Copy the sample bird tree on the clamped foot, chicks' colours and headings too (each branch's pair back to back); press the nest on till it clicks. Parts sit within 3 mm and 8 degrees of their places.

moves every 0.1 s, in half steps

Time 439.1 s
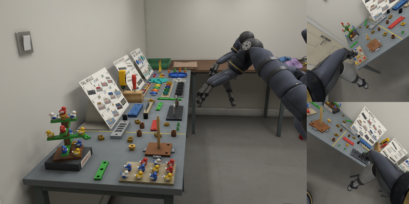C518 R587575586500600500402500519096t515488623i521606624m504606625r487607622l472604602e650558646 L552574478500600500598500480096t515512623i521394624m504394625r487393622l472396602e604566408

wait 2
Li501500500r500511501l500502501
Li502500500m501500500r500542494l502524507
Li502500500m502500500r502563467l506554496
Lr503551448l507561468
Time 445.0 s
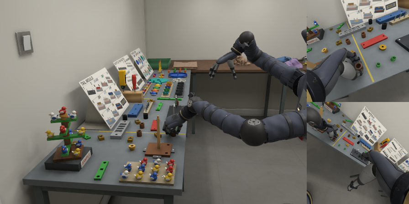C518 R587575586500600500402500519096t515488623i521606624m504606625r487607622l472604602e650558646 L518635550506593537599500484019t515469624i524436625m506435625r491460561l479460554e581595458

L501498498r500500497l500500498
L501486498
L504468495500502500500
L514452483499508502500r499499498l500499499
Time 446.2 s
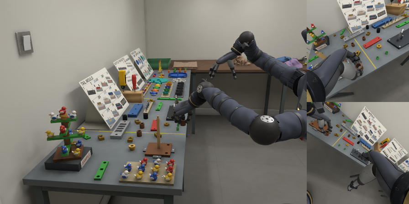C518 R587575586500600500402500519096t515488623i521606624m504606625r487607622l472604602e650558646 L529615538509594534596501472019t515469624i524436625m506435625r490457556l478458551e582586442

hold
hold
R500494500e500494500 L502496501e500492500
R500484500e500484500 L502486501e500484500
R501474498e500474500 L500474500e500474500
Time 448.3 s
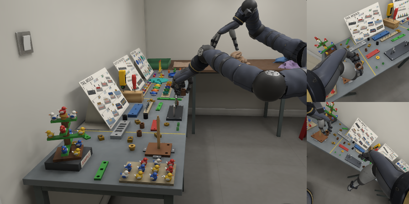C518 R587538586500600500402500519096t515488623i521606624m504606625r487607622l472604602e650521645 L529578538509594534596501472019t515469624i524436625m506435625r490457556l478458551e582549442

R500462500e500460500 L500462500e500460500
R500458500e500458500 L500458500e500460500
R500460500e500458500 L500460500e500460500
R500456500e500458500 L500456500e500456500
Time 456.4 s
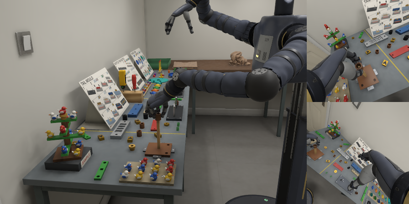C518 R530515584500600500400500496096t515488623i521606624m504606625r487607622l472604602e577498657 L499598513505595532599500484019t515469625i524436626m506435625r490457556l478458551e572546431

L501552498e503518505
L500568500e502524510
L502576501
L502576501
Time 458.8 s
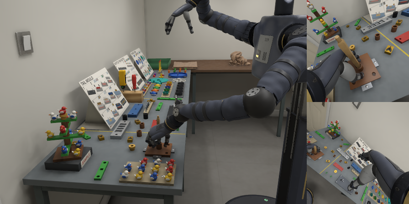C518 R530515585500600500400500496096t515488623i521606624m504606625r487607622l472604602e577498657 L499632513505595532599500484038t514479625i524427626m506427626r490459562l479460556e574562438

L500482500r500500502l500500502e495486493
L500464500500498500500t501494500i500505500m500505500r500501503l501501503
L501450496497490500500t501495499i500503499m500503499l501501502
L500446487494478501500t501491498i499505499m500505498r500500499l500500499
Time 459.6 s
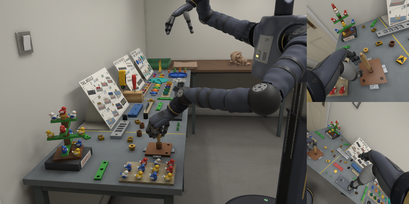C518 R530515585500600500400500496096t515488623i521606624m504606625r487607622l472604602e577498657 L498616504497597525599500512021t515470624i524434625m506434625r490459564l479461558e576557432

L492496438490462497500m500498501l500500501
L492500441490462497500i500498501m500498501r500500502
L492502441490462497500r500500501l500500501
L493502442491464495500
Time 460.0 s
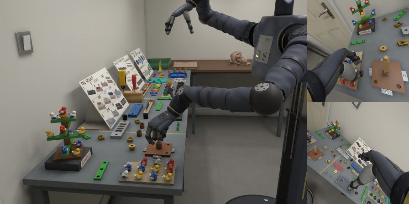C518 R530515584500600500400500496096t515488623i521606624m504606625r487607622l472604602e577498657 L496616490493598516592500540026t515473624i524433625m506433625r490460566l478461559e576557432

L493502442491464495500
L492502441491462495500
L492502441491462492500
L492504438491462492500e488492508
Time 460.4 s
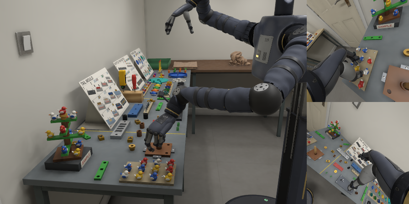C518 R530515584500600500400500496096t515488623i521606624m504606625r487607622l472604602e577498657 L495616479493599510579500561026t515473624i524433625m506433625r490460566l479461560e575557433

L490504437492462494500
L490506434492462494500
L491512433494464492500
L491514435494468492500
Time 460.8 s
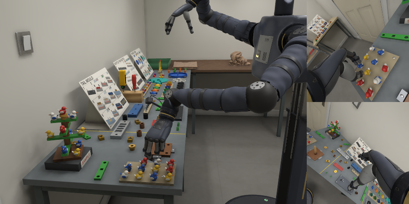C518 R530515585500600500400500496096t515488623i521606624m504606625r487607622l472604602e577498657 L493618463497600502557500582026t515473624i524433625m506433625r490460566l479461560e573556435

L493522452495476493500
L496526473497486497500
L499518489
L501506496500498500500
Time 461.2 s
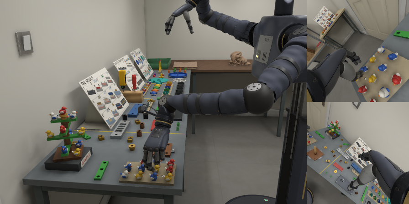C518 R530515584500600500400500496096t515488623i521606624m504606625r487607622l472604602e577498657 L492622456500600500546500589026t515473624i524433625m506433625r490460566l479461560e572558437

hold
hold
L499520502
L499540502
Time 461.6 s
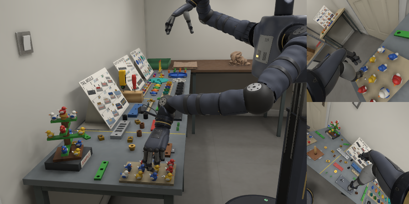C518 R530515584500600500400500496096t515488623i521606624m504606625r487607622l472604602e577498657 L492624456500600500546500589026t515473624i524433625m506433625r490460566l479461560e572558438

L500546500
L500538500e498510512
L500528500e498504509
L500518500
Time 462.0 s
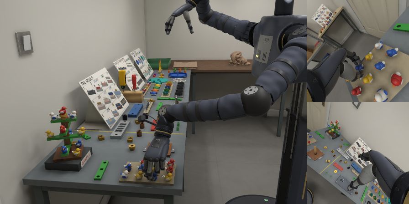C518 R530515584500600500400500496096t515488623i521606624m504606625r487607622l472604602e577498657 L492632456501600500546500589026t515473624i524433625m506433625r490460566l479461560e572561440

hold
hold
L500500500t500497500i500505500m500504500
Lt500496500m500505500
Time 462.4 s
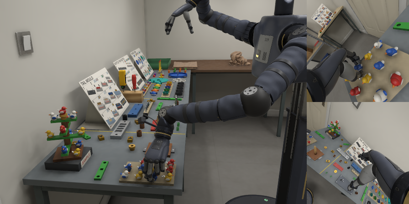C518 R530515585500600500400500496096t515488623i521606624m504606625r487607622l472604602e577498657 L492633456500600500546500589024t515473624i524433626m506433625r490460566l479461560e572561441

L500500500i500506500m500505500
Lt500497501i500506500m500505500
Lt500502500i500506500m500501500
Lt499500500i500502500m500501500
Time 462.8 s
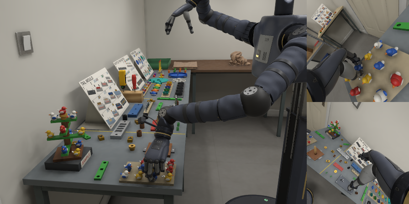C518 R530515585500600500400500496096t515488623i521606624m504606625r487607622l472604602e577498657 L492633456500600500546500589017t515471625i524440626m506438626r490460566l479461560e572561441

Lt500494499i499502499m500503499r500500499l500500499
Lt501490497i499503498m500505498r500500497l500500497
Ll501500497
Lt501491498i500505499m500505498r500500497
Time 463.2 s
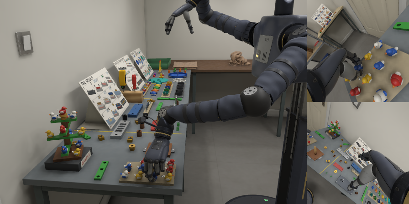C518 R530515584500600500400500496096t515488623i521606624m504606625r487607622l472604602e577498657 L492634456500600500546500589015t515469624i524440625m507439626r490460564l479461557e572562441

Lr500500497l501499498
Lt501491498l500500498
Li499505498m499506498r500500497l500500498
L500498500t501490497r500500497l500500498
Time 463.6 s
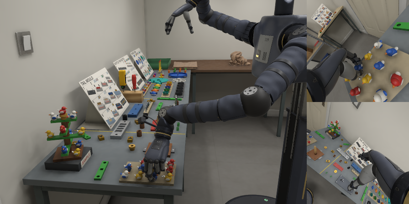C518 R530515584500600500400500496096t515488623i521606624m504606625r487607622l472604602e577498657 L492633456500600500546500589015t515469624i524441626m507439626r490460561l479460555e572561441

L500488500l500499498
L502472501r500499497l500499498
L503452503500498500500l500499498
L506438508500494500500
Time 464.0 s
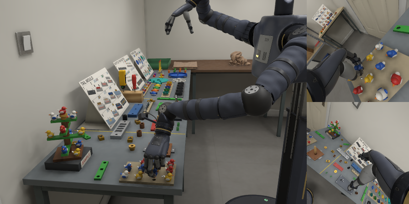C518 R530515584500600500400500496096t515488623i521606624m504606625r487607622l472604602e577498657 L492628456500600500546500589015t515469624i524441625m506439626r491459557l479459552e572560439

L525432526500492500500t501488497i499506498r499499499l500499499
L546438548500490500500m500506498l500499499
L560458566500490500500r499499499e498496499
L567480576498490499500i498506498r500498499e495508512
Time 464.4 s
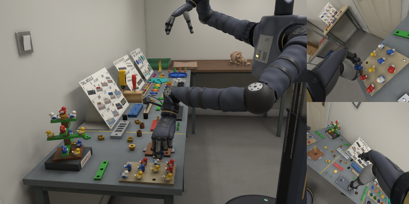C518 R530515584500600500400500496096t515488623i521606624m504606625r487607622l472604602e577498657 L500615465499600500539500592014t515469624i524441625m506439626r490458556l478458551e572557437

L566496586498488499500e491520526
L558500593501488498500e485526542
L544502600501488498500e478528560
L528502604500488497500e470522577
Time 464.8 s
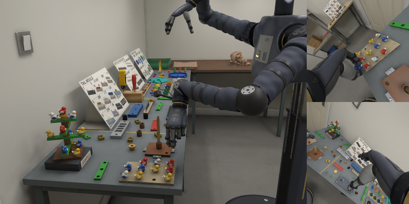C518 R530515584500600500400500496096t515488623i521606624m504606625r487607622l472604602e577498657 L513615485499600500531500595015t515469624i524441625m506439626r490457556l478458551e569562445

L510502607498488499500e454496587
L493502609500488500500e449478593
L484508607500488500500e452474601
L482518602501490498500e461472603
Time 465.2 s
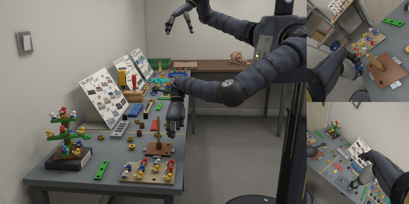C518 R530515585500600500400500496096t515488623i521606624m504606625r487607622l472604602e577498657 L512616508500600500523500597015t515469624i524441625m506439626r490457556l478458551e560560465

L482538584500490500500e476484597
L486556561502492501500e495506581
L493558533502494501500
L498546509
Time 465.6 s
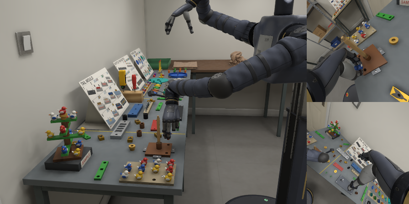C518 R530515585500600500400500496096t515488623i521606624m504606625r487607622l472604602e577498657 L509626522500600500516500599015t515469624i524441625m506439626r490457556l478458551e557560482

L500526497
L500508497
hold
hold
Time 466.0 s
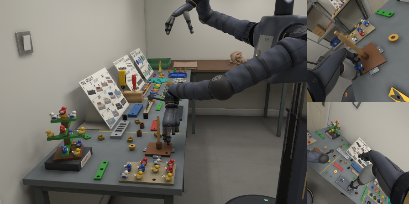C518 R530515584500600500400500496096t515488623i521606624m504606625r487607622l472604602e577498657 L509629521500600500516500599015t515469624i524441625m506439626r490457556l478458551e558561483

L500506503501500496500
L497510503502500491500
L499508502
L501506498500500497500
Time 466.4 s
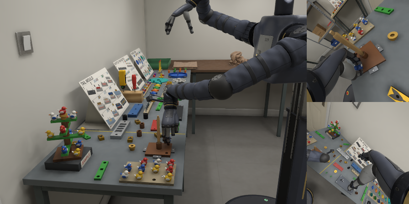C518 R530515585500600500400500496096t515488623i521606624m504606625r487607622l472604602e577498657 L509631522504600501516499599015t515469624i524441625m506439626r490457556l478458551e558561485

L503506497
L503504497
L501504498
L500504500
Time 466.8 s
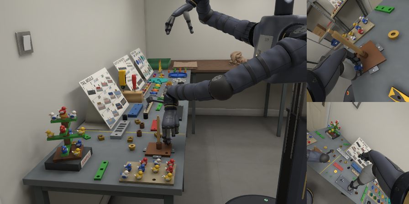C518 R530515585500600500400500496096t515488623i521606624m504606625r487607622l472604602e577498657 L509632521504600501516499599015t515469624i524441625m506439626r490457556l478458551e558562485

hold
hold
hold
L500504500
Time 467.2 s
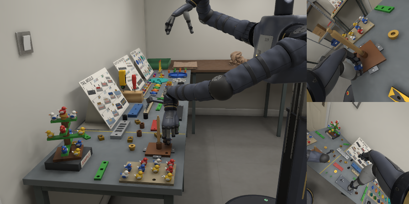C518 R530515585500600500400500496096t515488623i521606624m504606625r487607622l472604602e577498657 L509632521504600501516499599015t515469624i524441625m506439626r490457556l478458551e558562485

L499506502t501491498i499504499m500505498
Lt500497499i500501499m500502499
Lt500501500i500499500m500499500
Lt500502500i500498500m500498500
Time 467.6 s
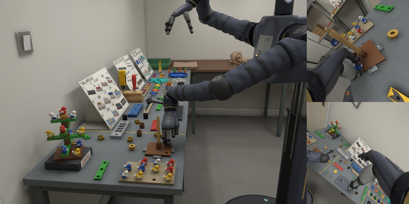C518 R530515585500600500400500496096t515488623i521606624m504606625r487607622l472604602e577498657 L509633522504600501516499599017t515471624i524439625m506438626r490457556l478458551e559562486

Lt500503500i500497500m500497500
Lt500504500i500496500m500496500
Li500495500m500495500r500502504l500502504
Lt500501500i500496500r500501503l500501503
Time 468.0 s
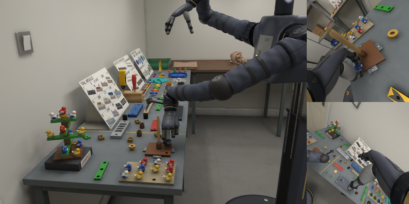C518 R530515585500600500400500496096t515488623i521606624m504606625r487607622l472604602e577498657 L509633522504600501516499599026t515474624i524434625m506433626r490458558l478459553e559562486

L501500498m500499499r500502507l501502506
Lr500501504l501500503
L500498500r500500504l500500503
L500484500r500500502l500500502
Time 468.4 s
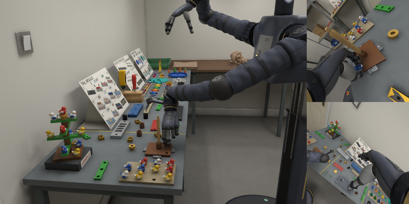C518 R530515585500600500400500496096t515488623i521606624m504606625r487607622l472604602e577498657 L509633522504600501516499599026t515474624i524433625m506433625r490459563l478460557e559562486

L500466500i500499500m500499500r500500502
L501448493500504500500
L500438484500510500500r500500502l500500501e486470457
L496438455500516500500r500501501e488466430
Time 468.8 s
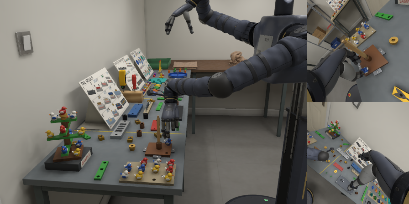C518 R530516585500600500400500496096t515488623i521606624m504606625r487607622l472604602e577498657 L509621519504600501521499598027t515474624i524432625m506432625r490459565l478460559e556558480

L496448427500518500500r500501501e496468408
L496468405500520500500l501501501
L495490397499522502500
L495502394499522502500
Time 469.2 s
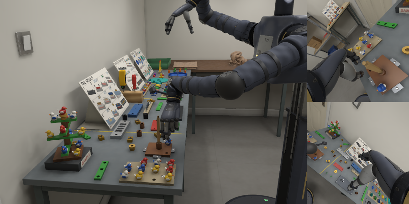C518 R530515584500600500400500496096t515488623i521606624m504606625r487607622l472604602e577498657 L508616499502600499536500593027t515474624i524432625m506432625r490460566l479461560e558553459

L495502397502524501500e534478400
L495502397502524501500e538474404
L495504394500522503500e543476411
L495506394499522502500e549482419
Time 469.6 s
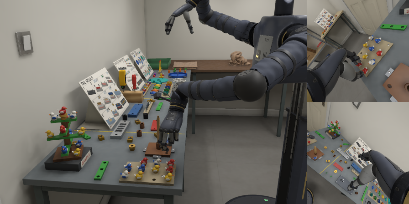C518 R530516585500600500400500496096t515488623i521606624m504606625r487607622l472604602e577498657 L507616476501600500552500586027t515474624i524432625m506432625r490460566l479461560e566548439

L493506396500522500500e553480424
L494512401502520501500e552484434
L496516411502516501500e546488448
L499522439502510501500e531496469
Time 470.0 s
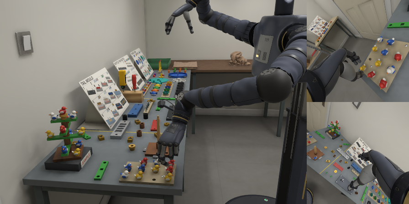C518 R530515584500600500400500496096t515488623i521606624m504606625r487607622l472604602e577498657 L505619456501600500563499578027t515474624i524432625m506432625r490460566l479461560e577545425

L498526467499506502500e516504487
L499518489e504504498
L500506497
hold
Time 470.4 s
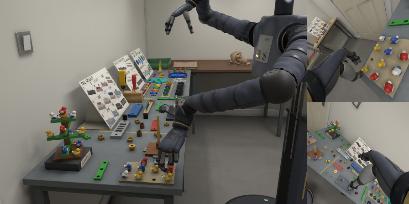C518 R530515585500600500400500496096t515488623i521606624m504606625r487607622l472604602e577498657 L505622454500600500564500577027t515474624i524432625m506432625r490460566l479461560e579545423

hold
L500520500500498500500
L499542502
L499548502
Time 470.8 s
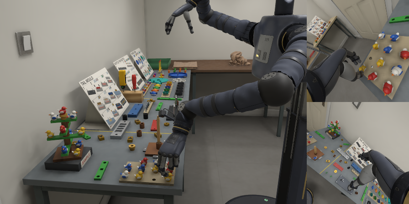C518 R530515584500600500400500496096t515488623i521606624m504606625r487607622l472604602e577498657 L505628454500600500564500577027t515474624i524432625m506432625r490460566l479461560e578547424

L499538502
L500528500
L500518500
hold
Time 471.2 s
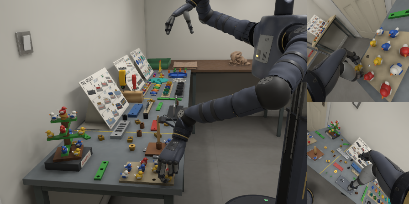C518 R530515584500600500400500496096t515488623i521606624m504606625r487607622l472604602e577498657 L505633454500600500564500577027t515474624i524432625m506432625r490460566l479461560e578551426

hold
hold
L501500498t500495500i500505500m500504500
hold
Lt500495500i500505500m500504500
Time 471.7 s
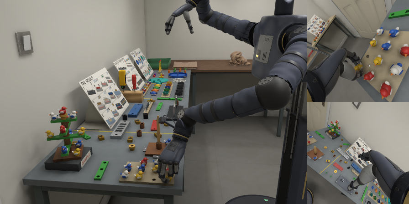C518 R530515584500600500400500496096t515488623i521606624m504606625r487607622l472604602e577498657 L505634454500600500564500577020t515470625i524436626m506435625r490460566l479461560e578551426

Lt500496500i500505500m500505500
Lt500501500i500501500
Lm500505500
Lt501495498i499503499m500500499
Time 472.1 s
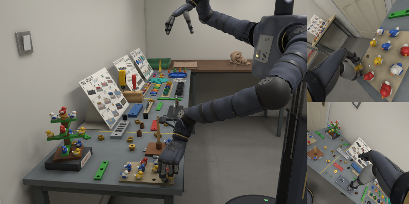C518 R530515585500600500400500496096t515488623i521606624m504606625r487607622l472604602e577498657 L505633454500600500564500577019t515472625i524437626m506439626r490460566l479461560e578551426

Lt501488497i499505499m500501499r500500498l500499498
Li499505499r500500497l501500497
Lt500491498m500503499
Li499506498r500500497l501500497
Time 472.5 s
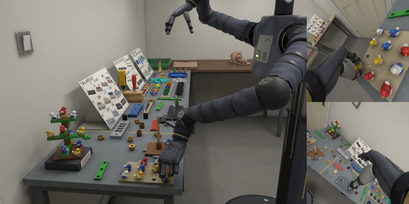C518 R530515585500600500400500496096t515488623i521606624m504606625r487607622l472604602e577498657 L505634454500600500564500577016t515469624i524437626m507438625r490460563l479461557e578551426

Lt501492498i499507498r500500497
Lt501491498l500500498
Lm500504498r500500497l500500498
Ll500500498
